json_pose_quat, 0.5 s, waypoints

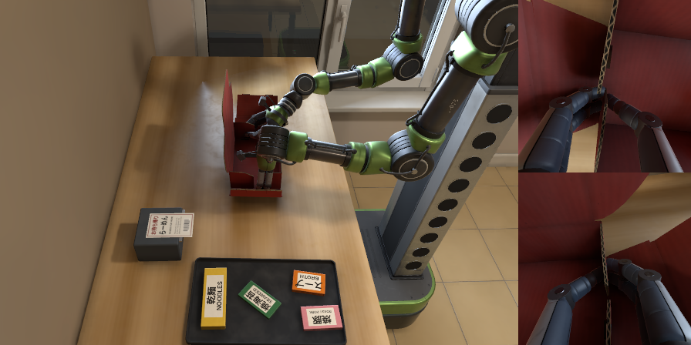R 525 -107 31, 79 -3 -62, -3 -100 1, 0, tips 0 -5 143, 12 8 146, -12 8 147. L 489 116 25, 8 1 -100, -3 -100 -1, 0, tips 0 6 144, 12 -7 146, -12 -8 145. Base. Camera 568 948 928, -6 -69 -72, -100 5 3
{"right": {"position": [0.525, -0.107, 0.031], "rotation": [0.010, 0.899, -0.014, 0.438], "gripper": 0.000, "thumb": [0.000, -0.005, 0.143], "index": [0.012, 0.008, 0.146], "middle": [-0.012, 0.008, 0.147]}, "left": {"position": [0.489, 0.116, 0.025], "rotation": [0.003, -0.999, 0.014, -0.038], "gripper": 0.000, "thumb": [0.000, 0.006, 0.144], "index": [0.012, -0.007, 0.146], "middle": [-0.012, -0.008, 0.145]}, "base": [0.000, 0.000, 0.000]}

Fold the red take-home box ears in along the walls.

{"right": {"position": [0.526, -0.107, 0.026], "rotation": [0.009, 0.896, -0.013, 0.443], "thumb": [0.000, 0.019, 0.128], "index": [0.012, -0.015, 0.134], "middle": [-0.012, -0.015, 0.134]}, "left": {"position": [0.490, 0.117, 0.037], "rotation": [0.002, -0.999, 0.013, -0.043], "gripper": 0.011, "thumb": [0.000, 0.016, 0.145], "index": [0.012, -0.016, 0.146], "middle": [-0.012, -0.016, 0.146]}}
